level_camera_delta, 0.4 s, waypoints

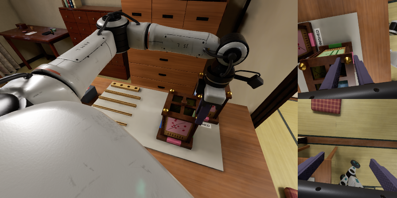R 632 122 -268, 0 100 0, -38 0 -92, 128. L 194 380 288, 0 100 0, -32 0 -95, 35. Base. Head 46 45. Camera 623, 0 70 71, 100 0 0

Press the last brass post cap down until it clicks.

R500500500500500500500 L498480498500500500500 E499500
